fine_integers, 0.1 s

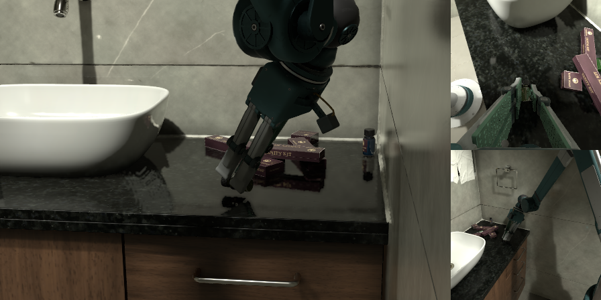R 762 250 44, -16 52 -84, 95 30 0, 22. Camera 45 -712 400, 56 79 -26, 81 -58 -2
76192,24980,4380,-15640,-21340,-4610,2249

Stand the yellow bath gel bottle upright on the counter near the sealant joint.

76289,24971,3717,-15594,-21455,-4509,3778
